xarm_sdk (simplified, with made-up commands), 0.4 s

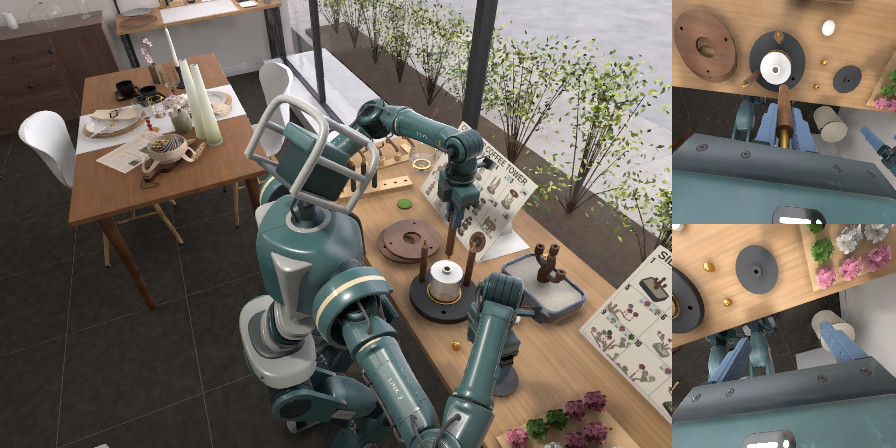R 268 -370 216, 0 0 -100, -12 -99 0, 97. L 369 -83 333, 0 0 -100, -12 -99 0, 19. Base. Camera -167 -745 1053, 25 71 -66, 92 -38 -7
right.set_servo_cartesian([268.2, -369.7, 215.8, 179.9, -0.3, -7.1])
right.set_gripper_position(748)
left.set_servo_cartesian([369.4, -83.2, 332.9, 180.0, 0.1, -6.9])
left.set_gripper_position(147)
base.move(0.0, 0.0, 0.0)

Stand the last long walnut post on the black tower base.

right.set_servo_cartesian([268.2, -369.5, 215.9, 180.0, -0.3, -7.1])
left.set_servo_cartesian([353.2, -119.0, 269.1, 179.7, 0.0, -6.9])
left.set_gripper_position(71)
base.move(-0.1, -0.1, 0.0)
